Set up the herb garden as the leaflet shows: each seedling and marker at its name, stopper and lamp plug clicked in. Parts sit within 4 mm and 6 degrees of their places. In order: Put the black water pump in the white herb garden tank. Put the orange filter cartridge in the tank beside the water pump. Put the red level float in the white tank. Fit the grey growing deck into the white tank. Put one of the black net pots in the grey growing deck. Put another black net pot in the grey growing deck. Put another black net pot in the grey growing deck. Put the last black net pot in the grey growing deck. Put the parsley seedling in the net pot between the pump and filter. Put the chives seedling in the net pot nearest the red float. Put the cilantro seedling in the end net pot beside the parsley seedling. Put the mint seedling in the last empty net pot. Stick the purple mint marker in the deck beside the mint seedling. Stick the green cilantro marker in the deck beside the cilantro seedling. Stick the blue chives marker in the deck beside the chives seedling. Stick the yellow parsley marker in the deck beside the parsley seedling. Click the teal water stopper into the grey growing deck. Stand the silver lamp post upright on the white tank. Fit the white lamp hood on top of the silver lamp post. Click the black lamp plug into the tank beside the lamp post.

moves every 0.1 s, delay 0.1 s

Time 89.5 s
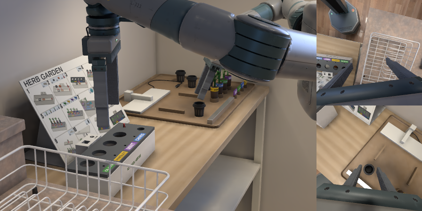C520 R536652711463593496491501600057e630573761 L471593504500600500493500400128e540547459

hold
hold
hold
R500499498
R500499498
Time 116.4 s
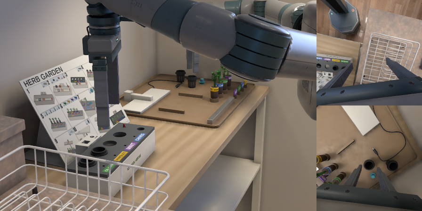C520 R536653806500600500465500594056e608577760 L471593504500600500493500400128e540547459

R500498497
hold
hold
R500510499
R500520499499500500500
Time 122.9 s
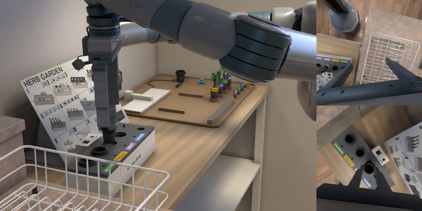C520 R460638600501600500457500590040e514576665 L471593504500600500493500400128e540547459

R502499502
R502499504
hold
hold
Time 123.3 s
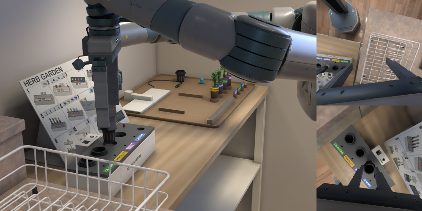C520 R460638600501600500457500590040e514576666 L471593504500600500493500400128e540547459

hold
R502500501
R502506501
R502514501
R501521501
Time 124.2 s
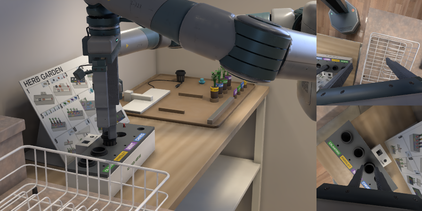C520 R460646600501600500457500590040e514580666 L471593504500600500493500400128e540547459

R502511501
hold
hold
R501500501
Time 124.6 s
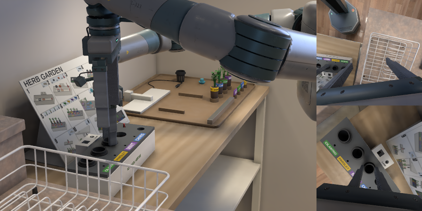C520 R460651600501600500457500590040e514583666 L471593504500600500493500400128e540547459

hold
hold
R501500501500500500513
hold
R501499501
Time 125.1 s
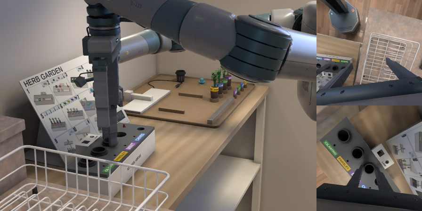C520 R460651600501600500457500590054e514583666 L471593504500600500493500400128e540547459

hold
hold
hold
hold
R503486505
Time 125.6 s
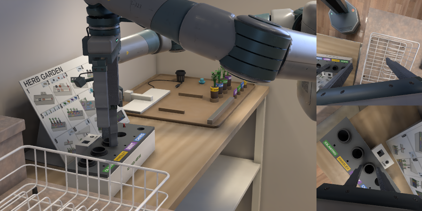C520 R460651600501600500457500590053e514583666 L471593504500600500493500400128e540547459

R505474513500499500503
R510472532501498499500
R516480553502496498500
R521492571502494497500
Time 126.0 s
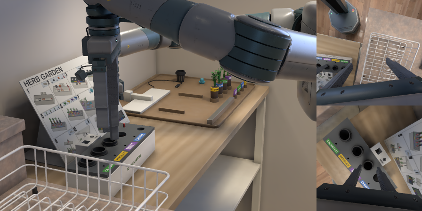C520 R461645603501600501456500590056e514580670 L471593504500600500493500400128e540547459

R524497581502493497500
R525500585503493497500
R526501586503493497500
R526501586503492496500
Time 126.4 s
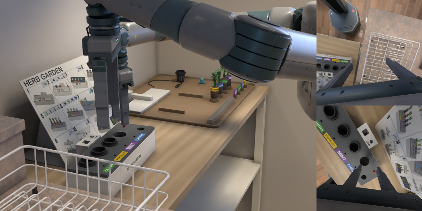C520 R467643624503600503451499587056e520579692 L471593504500600500493500400128e540547459

R526501586503492496500
R526502586503492496500
R526502587504493496500
R526502587504493497500
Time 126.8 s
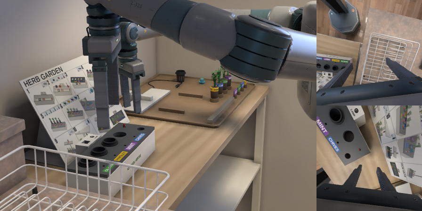C520 R475644652505600506443498582056e531579713 L471593504500600500493500400128e540547459

R526501586504493497500
R526501586503493497500e542496544
R526501586503493496500e542494540
R525501586503493496500
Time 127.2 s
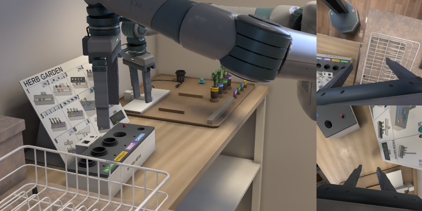C520 R484645684508599511436497577056e545578730 L471593504500600500493500400128e540547459

R525501585503493497500
R525501585504492497500
R526501585504492497500
R526501585504492497500
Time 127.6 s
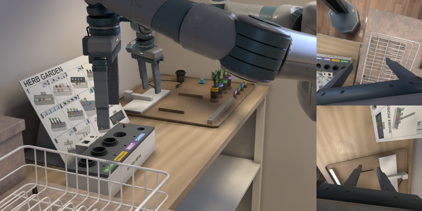C520 R492645713511598515430497571056e560577743 L471593504500600500493500400128e540547459

R526501585503493497500
R525501586503493497500e535496518
R525501585504493497500
R525500585504493497500
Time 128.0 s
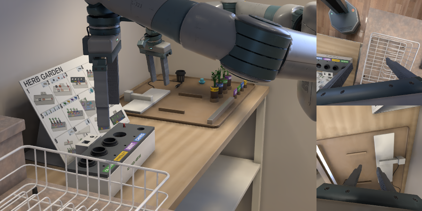C520 R499646737513597519424497565056e574577750 L471593504500600500493500400128e540547459

R525500584504493498500
R525500585504493498500
R525501585504492497500
R525501585504492497500
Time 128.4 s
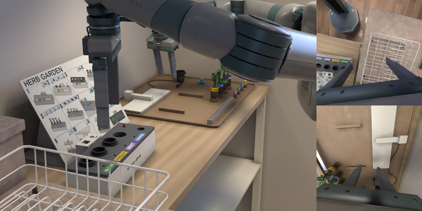C520 R507646766514596523419498559056e584576755 L471593504500600500493500400128e540547459

R525500585504492497500
R525500585504493498500
R524500584504493498500e496500498
R524501583504493498500e485500496
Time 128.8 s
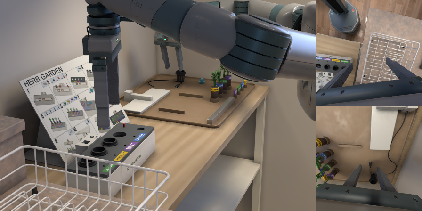C520 R516647798515595528414499550056e588577756 L471593504500600500493500400128e540547459

R522502579505493498500
R518508563504494498500
R513514544504495499500
R506512523
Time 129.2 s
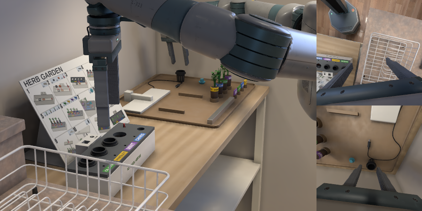C520 R523649824516594531410500544056e583577754 L471593504500600500493500400128e540547459

R503507510
hold
R500499499501500500500
hold
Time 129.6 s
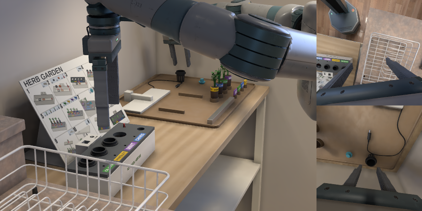C520 R525652830515593534409500541056e580579753 L471593504500600500493500400128e540547459

hold
hold
R499507498
R497516498
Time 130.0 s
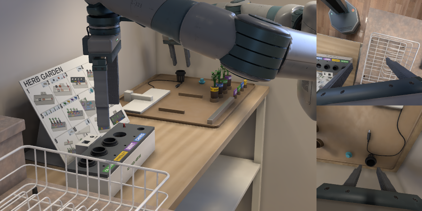C520 R525653830516593534409500541056e579579753 L471593504500600500493500400128e540547459

R497520498
R498517498
R500510498500500500500
hold
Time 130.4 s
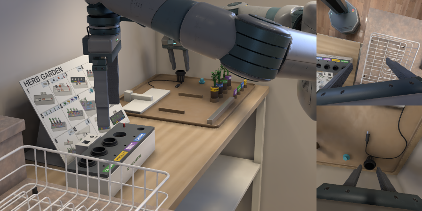C520 R524658830516593534409500542056e577582751 L471593504500600500493500400128e540547459

hold
hold
R501498499500500500482
hold
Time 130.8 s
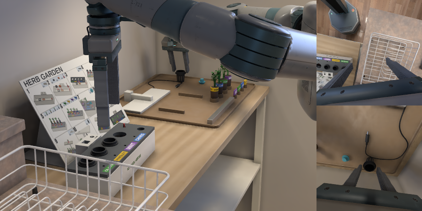C520 R524660830516593534409500542056e576583751 L471593504500600500493500400128e540547459

hold
hold
hold
R501498498500500500497
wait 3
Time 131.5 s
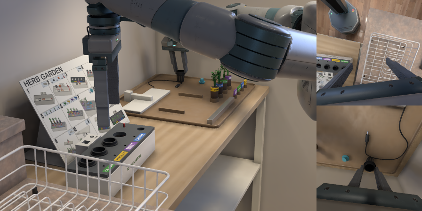C520 R523660830516593534409500541040e576583751 L471593504500600500493500400128e540547459

hold
R501498498
R501498496
R502497496
hold
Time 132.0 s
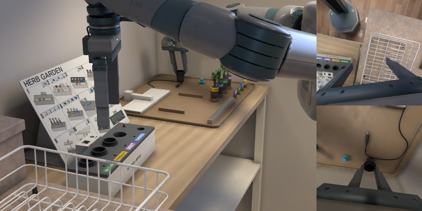C520 R523660830516593534409500541040e576583751 L471593504500600500493500400128e540547459

hold
R501498498
hold
hold
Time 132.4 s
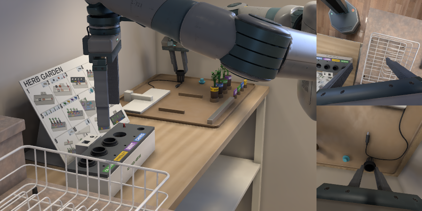C520 R524659829516593534409500542040e577583751 L471593504500600500493500400128e540547459

R500484496
R499470491
R496460478
R492461462
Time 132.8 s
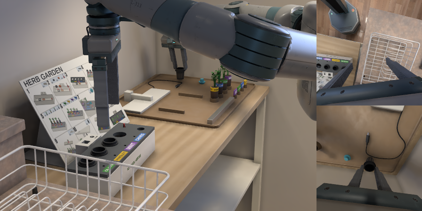C520 R523656829516593534409501541040e578581752 L471593504500600500493500400128e540547459

R487468444500499500500
R482475431
R479482421500499500500
R478487417
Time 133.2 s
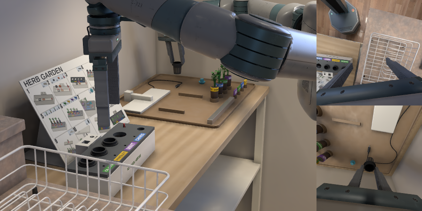C520 R518644810515593535409500541040e587576756 L471593504500600500493500400128e540547459

R479490415
R479491415
R478491414499499500500e478496493
R478491414e472496490
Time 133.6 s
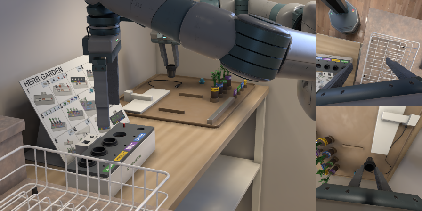C520 R512641787515592535408499540040e587575756 L471593504500600500493500400128e540547459

R478492414e467495487 Le498499502
R479492415499499499500
R478492415
R478491414
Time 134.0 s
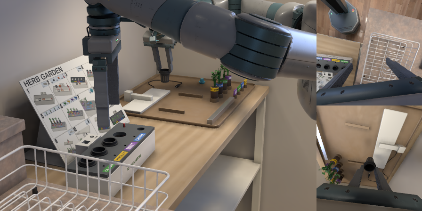C520 R503638756514592536408499539040e578573752 L471593504500600500493500400128e540546459

R478492414e451493473
R478492414499499500500e451482470
R478491415e449474465
R478490416499499500500e449468460
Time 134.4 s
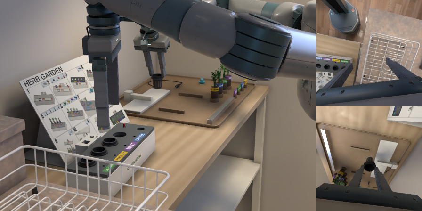C520 R496636728514592535407500538040e564571745 L471593504500600500493500400128e540546459

R479490416e449469455
R479490417499499500500e449471450
R479490417e451478447
R479491417499499500500
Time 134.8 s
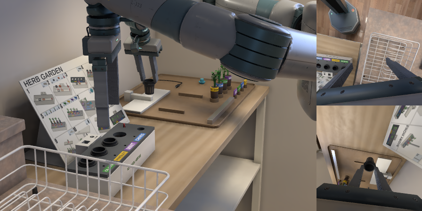C520 R488633700514592535407500537040e547561731 L471593504500600500493500400128e540546459

R479491417499499500500e454484438
R479492417e457484434
R478491417e460486430
R479491417499499501500
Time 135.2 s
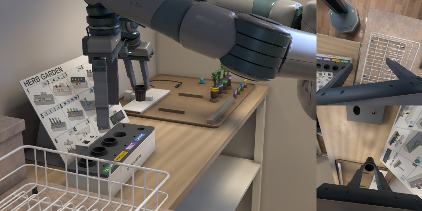C520 R481630673514592535407500536040e532554712 L471593504500600500493500400128e540546459

R479491417
R479491417
R479493417500499500500
R480496419500498500500
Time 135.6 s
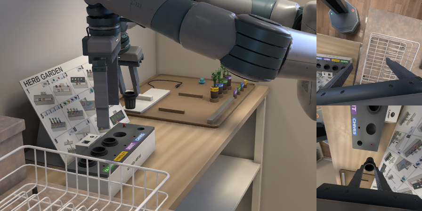C520 R474628648514593535407500536040e521553688 L471593504500600500493500400128e541546459

R482504426
R485514438
R490524459
R495529479
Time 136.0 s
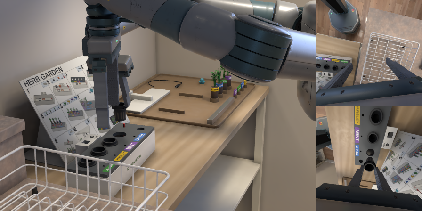C520 R467628623514592535406501534040e515556662 L471593503500600500493500400128e541546459

R498523494
hold
hold
hold
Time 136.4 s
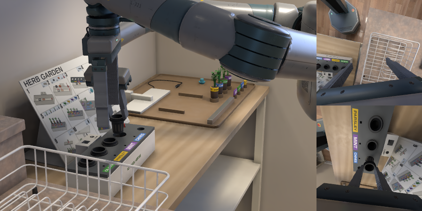C520 R466636617513593535406501534040e514561656 L471593504500600500493500400128e540546459

hold
hold
hold
R501500503
R501500504
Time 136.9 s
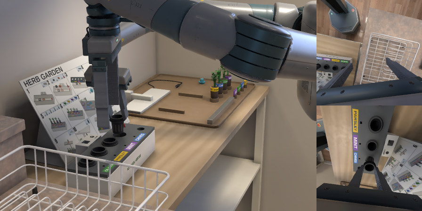C520 R466636617513593535406500534040e514561656 L471593504500600500493500400128e541546459

hold
hold
hold
R504505502499500501500
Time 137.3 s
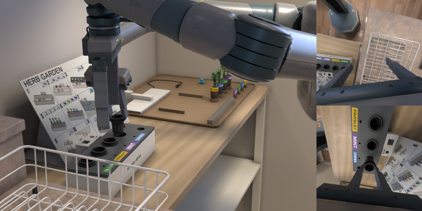C520 R466637618513593535406500534040e514561657 L471593504500600500493500400128e540546459

R505512503
R505521503
R504525503
R502524502
